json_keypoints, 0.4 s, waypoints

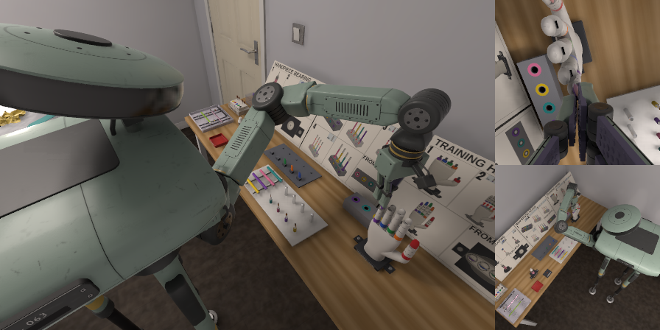R 614 -235 226, 0 1 -100, -92 38 0, 1. Base. Camera 123 -383 723, 40 63 -67, 81 -58 -7
{"arm": {"points": [613.8, -235.3, 345.9, 623.2, -238.6, 225.9, 604.3, -230.7, 226.0]}, "base": [0.0, 0.0, 0.000]}

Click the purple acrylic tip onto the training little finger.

{"arm": {"points": [614.0, -234.4, 334.1, 623.1, -237.7, 214.1, 604.6, -230.0, 214.1]}, "base": [0.1, 0.0, 0.000]}
